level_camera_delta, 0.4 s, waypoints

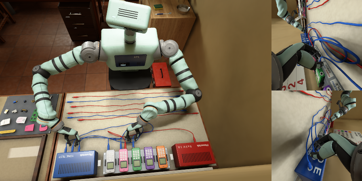R -311 841 154, 6 73 -68, 100 0 8, 17, tips 13 24 105, 20 54 106, 6 54 106. L 15 841 181, 5 73 -68, 100 0 8, 16, tips 13 -25 104, 20 -54 105, 6 -54 105. Base. Camera 892, 3 86 51, 100 -4 0

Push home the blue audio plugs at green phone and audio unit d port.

R500504501501500500483t500511499i500488499m500489499 L499503500500500500486t500492500i500507500m500507500 B500500500
